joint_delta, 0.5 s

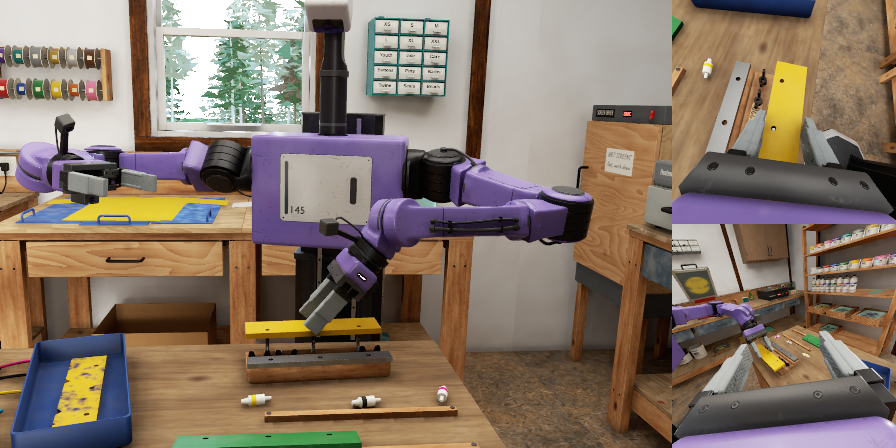R joints 136 93 50 110 154 64 -100, 482 -266 274, 32 95 -7, 95 -31 5, 94. L joints 77 55 97 121 70 58 -22, 469 45 66, 22 -62 -75, -94 -33 0, 51. Torso joints 648. Camera 1385 232 413, -97 -16 -20, -17 99 2

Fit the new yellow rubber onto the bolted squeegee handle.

L495501496500496493501490
